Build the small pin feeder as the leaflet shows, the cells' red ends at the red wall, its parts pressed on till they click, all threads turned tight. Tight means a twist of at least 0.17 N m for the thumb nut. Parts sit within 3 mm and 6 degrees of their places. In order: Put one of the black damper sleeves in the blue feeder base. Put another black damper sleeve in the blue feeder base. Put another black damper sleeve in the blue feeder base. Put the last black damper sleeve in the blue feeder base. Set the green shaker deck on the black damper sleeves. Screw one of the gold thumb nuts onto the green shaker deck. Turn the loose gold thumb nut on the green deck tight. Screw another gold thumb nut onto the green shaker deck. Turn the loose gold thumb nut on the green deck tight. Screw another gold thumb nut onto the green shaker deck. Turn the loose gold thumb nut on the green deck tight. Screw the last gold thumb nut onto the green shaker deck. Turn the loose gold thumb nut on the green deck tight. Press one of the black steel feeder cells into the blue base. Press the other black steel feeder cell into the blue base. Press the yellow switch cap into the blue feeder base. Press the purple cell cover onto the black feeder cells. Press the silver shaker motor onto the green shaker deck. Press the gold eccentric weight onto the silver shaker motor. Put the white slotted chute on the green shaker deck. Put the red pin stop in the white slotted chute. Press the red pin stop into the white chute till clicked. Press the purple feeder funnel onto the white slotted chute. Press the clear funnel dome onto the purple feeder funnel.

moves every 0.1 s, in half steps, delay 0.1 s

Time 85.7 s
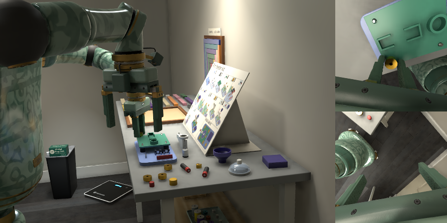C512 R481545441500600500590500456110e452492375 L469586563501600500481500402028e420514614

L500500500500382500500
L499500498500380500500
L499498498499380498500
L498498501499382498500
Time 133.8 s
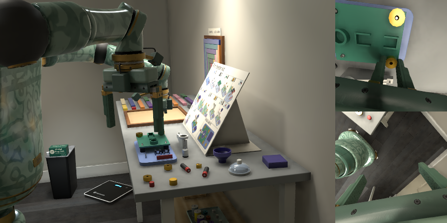C512 R481545441500600500590500456110e452492375 L489586567500600499494501600022e431512608

hold
L498500501500506500500
L498500501500518500500
L498500501500536500500
L498502501500552500500e502498499
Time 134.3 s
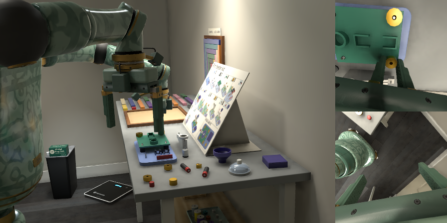C512 R481545441500600500590500456110e452492375 L489586567500600499506501600022e431512608

L498504501500560500500
L498506501500562500500
L498508501501562502500
L498508501501564502500
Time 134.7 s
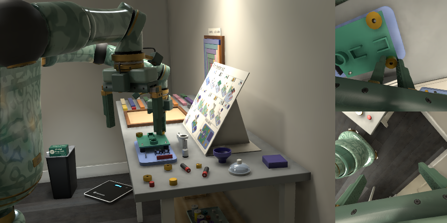C512 R481545441500600500590500456110e452492375 L489586567500600499547501588024e431513607

L498506501500550500500
L498506501500526500500
hold
hold
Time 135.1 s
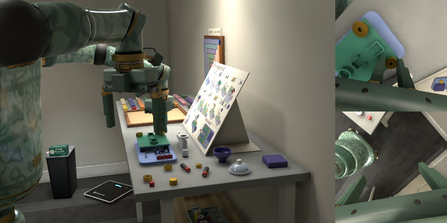C512 R481545441500600500590500456110e452492375 L489587567500600500566501575024e431513607

L498506501500502500510
L498506501500502500505
hold
hold
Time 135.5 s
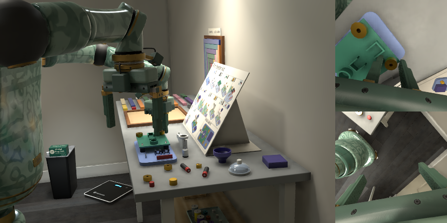C512 R482545441500600500590500456110e452492375 L489588567499600499567501575029e431514608

L499494498
L499480498500498500500
L500466496500494500500
L502462473500470500500
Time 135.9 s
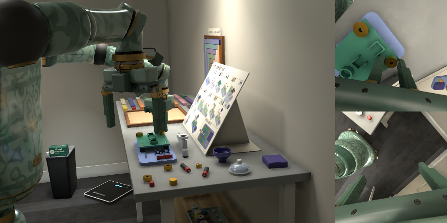C512 R481545441500600500590500456110e452492375 L489584566500600500565501576029e431512608

L505468447500442500500
L512480427500422500500e543480471
L513492417500410500500
L512496413500404500500
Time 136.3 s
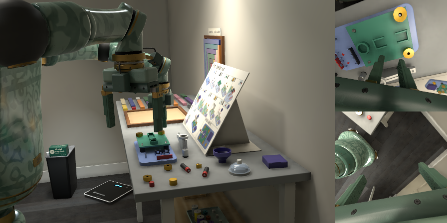C512 R481545441500600500590500456110e452492375 L491579552500600500516500599029e440509602

L511496411499402498500
L510498412499400498500
L512498413500402500500e551478441
L512498413498402501500e551476434
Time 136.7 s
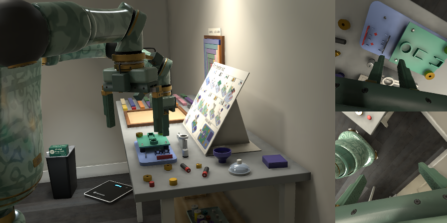C512 R481545441500600500590500456110e452492375 L493579533500600500445500584029e451505590

L512496413499402498500
L512500416499402498500
L509504419498404501500
L508516429498410501500
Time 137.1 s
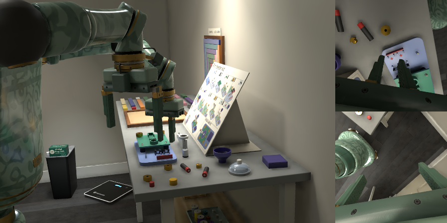C512 R481545441500600500590500456110e452492375 L495579514500600500403500525029e460501574

L508526444499420498500
L504528465499440498500
L502522480499462498500
L499512491500482500500
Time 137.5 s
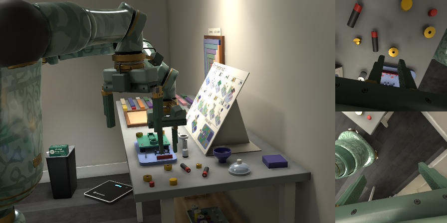C512 R481545441500600500590500456110e452492375 L496585506500600500402500479029e464502565

hold
hold
hold
L496510498500500500511
L493522497
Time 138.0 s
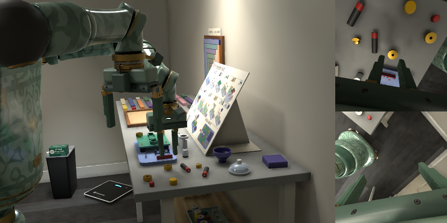C512 R481545441500600500590500456110e452492375 L496586505500600500403500477031e464503564

L495532496
L497536499e502518492
L498532501
L498524501
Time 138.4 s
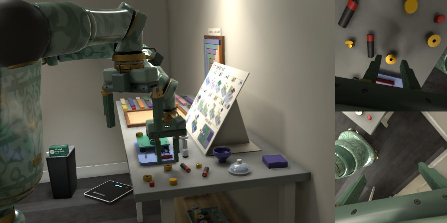C512 R481545441500600500590500456110e452492375 L495593505500600500403500477040e464507563

L500512500
hold
hold
L497500499
L498500501499500498460
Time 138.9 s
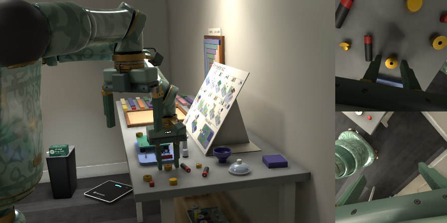C512 R481545441500600500590500456110e452492375 L495595505500600500403500477040e464508562

hold
L498498501500500500500
hold
L499496498
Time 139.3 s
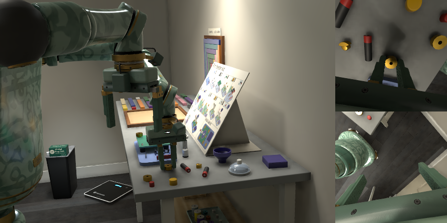C512 R481545441500600500590500456110e452492375 L495596505500600500403500477024e464508563

L500482500
L499466503500494500500
L498456515500468500500
L497454530500440500500
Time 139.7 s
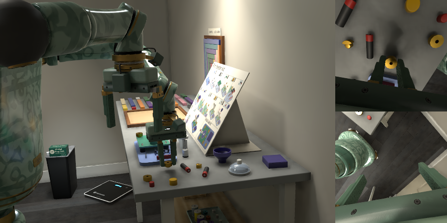C512 R481545441500600500590500456110e452492375 L495591505501600500404501472024e464504565

L496464543500422500500
L496476547498412501500e486458530
L496480547498406501500
L494480548500404500500
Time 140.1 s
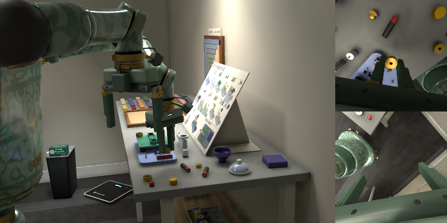C512 R481545441500600500590500456110e452492375 L495584515501600500437500422024e461495571

L495482550500406500500
L495482550500406500500e480484536
L494480548498406501500e480490536
L494482548498406501500e478492537
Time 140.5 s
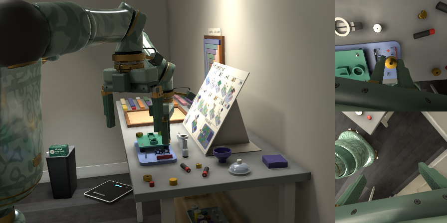C512 R481545441500600500590500456110e452492375 L494580525501600500505500400024e456490579

L495482550500406500500e478500537
L495486550501406502500e477498535
L495496545500408500500e479510534
L496508540500416500500e481514530
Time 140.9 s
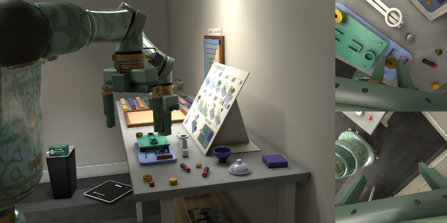C512 R481545441500600500590500456110e452492375 L494577536500600500569500428024e451490587

L497512530500436500500
L497510518500458500500
L498506508500478500500
hold
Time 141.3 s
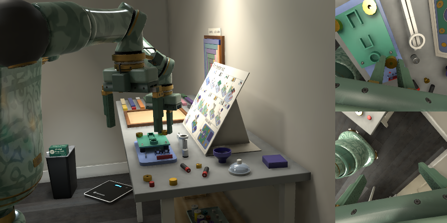C512 R481545441500600500590500456110e452492375 L493579542500600500593501463024e449491590

hold
hold
L498506501500488500500
L499514503500474500500
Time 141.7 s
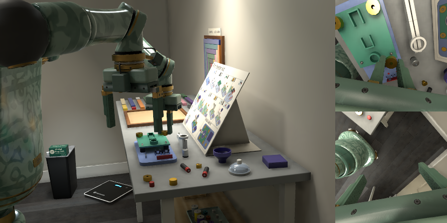C512 R481545441500600500590500456110e452492375 L493580542500600500595500468024e450491590

L500520504500466500500
L500522504500466500500
L499520503502480499500
L499516498
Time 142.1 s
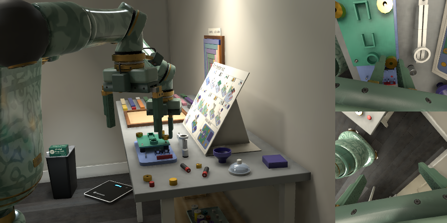C512 R481545441500600500590500456110e452492375 L493585543499600500599501489024e451493589

L499508498500512500500
L498502501499530498500
L498504501500566500500
L498504501500602500500
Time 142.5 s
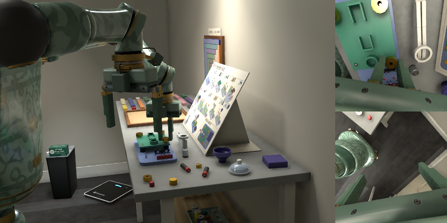C512 R481545441500600500590500456110e452492375 L493585543500600501593500464024e450495589

L498504501500616500500
L498504501501620502500
L497504502501622502500
L497504502501620502500e495516508
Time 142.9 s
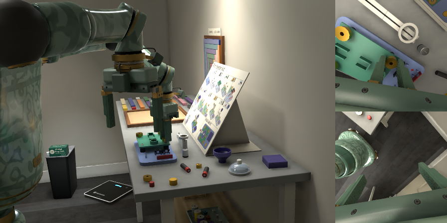C512 R481545441500600500590500456110e452492375 L493585543500600500531500405024e449500592

L497504502503620501500
L497504502503620501500
L498504504503620501500
L496504505503622501500
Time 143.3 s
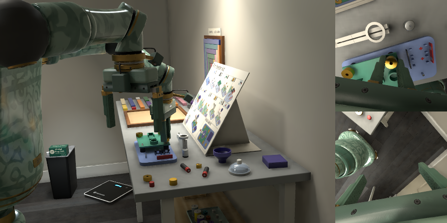C512 R481545441500600500590500456110e452492375 L493585542501600499446500416024e448504594

L496504505503622501500
L496504505503620501500e498514501
L497504507502620499500
L497504507502622499500
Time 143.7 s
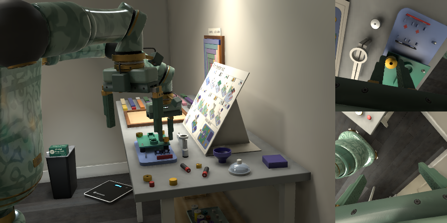C512 R481545441500600500590500456110e452492375 L493585542500600499400500490024e447507595

L497504507503620498500
L497504507503620498500
L497504507502620499500
L499504505502620499500e497512502
